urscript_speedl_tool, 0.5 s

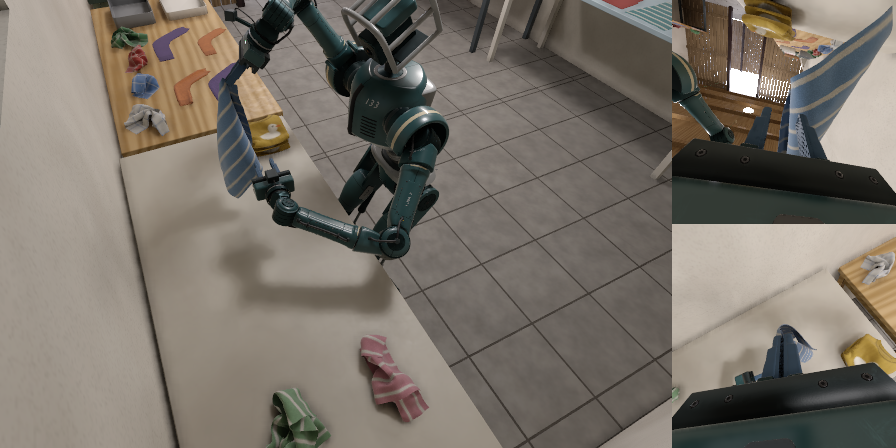R -269 570 965, -66 74 -11, -15 0 99, 2. L -205 810 899, -38 4 93, -93 0 -38, 35. Base. Camera 1879, 1 77 64, 100 -1 0

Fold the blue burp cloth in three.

speedl(in_tool([0.001, -0.003, 0.000, -0.25, 0.00, 0.28]), a=5) # right
rq_move(254) # right
speedl(in_tool([-0.001, -0.009, -0.004, -0.08, 0.05, -0.01]), a=5) # left
rq_move(173) # left
set_base([0.000, 0.000, 0.000])
